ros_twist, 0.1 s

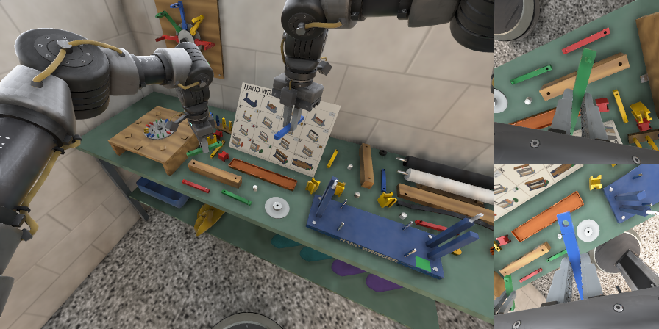R 585 -117 337, 0 0 -100, -67 -74 0, 13. L 645 149 197, 1 0 -100, 88 48 0, 13. Base. Head 0 47. Camera 130 2 665, 68 0 -73, 0 -100 0

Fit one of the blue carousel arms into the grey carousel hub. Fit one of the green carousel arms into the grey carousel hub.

right_twist: {linear: {x: -0.001, y: -0.006, z: -0.002}, angular: {x: 0.00, y: 0.00, z: 0.00}}
right_gripper: {position: 0.000}
left_twist: {linear: {x: 0.002, y: -0.006, z: 0.001}, angular: {x: 0.00, y: 0.00, z: 0.00}}
left_gripper: {position: 0.000}
cmd_vel: {linear: {x: -0.003, y: 0.000}, angular: {z: 0.07}}
head: {pan: 0.00, tilt: 0.00}
